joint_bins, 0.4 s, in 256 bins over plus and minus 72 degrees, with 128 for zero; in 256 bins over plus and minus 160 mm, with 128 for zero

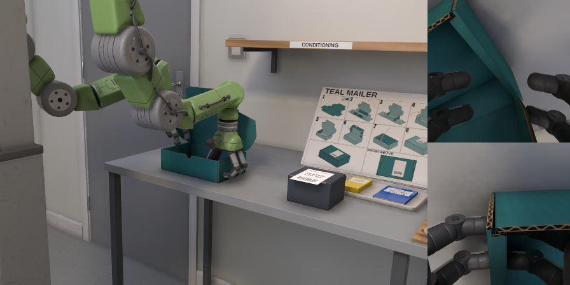R joints 0 8 17 74 141 120 50, 516 -188 810, 2 3 -100, 1 100 3, 6, tips 19 -12 126, 18 10 125, -18 10 125, -18 -12 126. L joints -23 0 25 85 139 105 48, 553 31 892, 41 -3 -91, 48 86 19, 49, tips 18 33 131, 18 -33 131, -18 -32 131, -18 33 131. Torso joints 773. Base. Camera -557 -908 1211, 79 57 -22, 58 -81 2

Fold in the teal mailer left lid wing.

128 128 128 128 128 128 128 0 128 128 128 128 128 128 128 128 128 128 128 128 117 144 121 115 121 122 169 99 128 128 128 128 128 128 128 128 128 128 128 128 128 128 128 128
